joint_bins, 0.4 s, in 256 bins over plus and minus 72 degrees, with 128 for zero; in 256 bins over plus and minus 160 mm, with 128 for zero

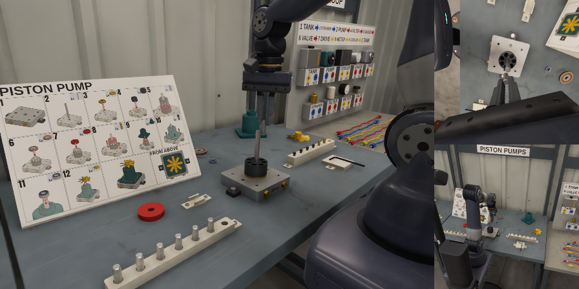R joints 3 15 103 0 62 57, 408 -16 173, 0 0 -100, 86 50 0, 10. Torso joints 524. Base. Camera -19 519 352, 70 -62 -34, -66 -75 1

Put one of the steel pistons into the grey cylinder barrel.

128 138 135 128 111 128 0 128 128 128 128
